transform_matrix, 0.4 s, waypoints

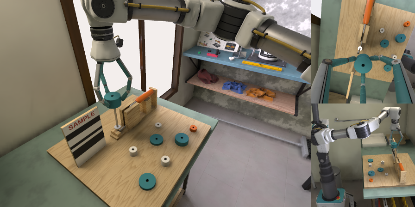R 668 -50 225, 0 0 -100, -97 23 0, 51, tips 0 -32 199, 28 15 199, -28 16 199. Base. Camera 246 249 554, 50 -65 -57, -79 -62 1
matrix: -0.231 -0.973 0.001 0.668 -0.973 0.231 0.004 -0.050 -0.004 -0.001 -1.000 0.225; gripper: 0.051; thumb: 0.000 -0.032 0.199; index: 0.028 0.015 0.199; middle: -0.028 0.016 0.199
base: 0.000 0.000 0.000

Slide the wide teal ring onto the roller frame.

matrix: -0.232 -0.973 0.002 0.691 -0.973 0.232 0.003 -0.068 -0.004 -0.001 -1.000 0.224; gripper: 0.036; thumb: 0.000 -0.025 0.197; index: 0.016 0.009 0.196; middle: -0.017 0.010 0.196
